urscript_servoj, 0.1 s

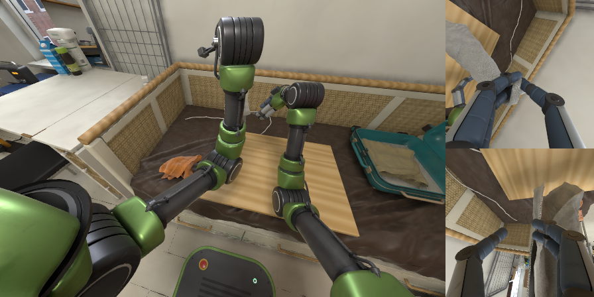R joints -13 45 108 4 -89 -141, 693 -8 347, 33 55 -77, -94 24 -23, 40, tips 0 -29 145, 12 28 146, -12 28 147. L joints -23 60 119 -44 -94 -167, 642 128 540, 71 14 -69, 59 41 69, 0, tips 0 4 145, 12 -4 147, -12 -5 147. Torso joints 237. Base. Head 14 48. Camera 111 19 719, 65 16 -74, 24 -97 0
servoj([-0.2258, 0.7807, 1.8837, 0.0664, -1.5464, -2.4538]) # right
rq_move(174) # right
set_thumb([0.000, -0.029, 0.145]) # right
set_index([0.012, 0.028, 0.146]) # right
set_middle([-0.012, 0.028, 0.147]) # right
servoj([-0.4010, 1.0523, 2.0743, -0.7752, -1.6379, -2.9190]) # left
rq_move(255) # left
set_thumb([0.000, 0.004, 0.145]) # left
set_index([0.012, -0.004, 0.147]) # left
set_middle([-0.012, -0.005, 0.147]) # left
set_torso([0.237])
set_base([0.000, 0.000, 0.0000])
set_head([0.2432, 0.8364])

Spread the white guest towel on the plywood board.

servoj([-0.1694, 0.7338, 1.9036, 0.1174, -1.5344, -2.4423]) # right
rq_move(175) # right
set_thumb([0.000, -0.025, 0.126]) # left
set_index([0.012, 0.019, 0.133]) # left
set_middle([-0.012, 0.018, 0.134]) # left
set_base([0.000, 0.000, 0.0001])
set_head([0.2408, 0.8366])
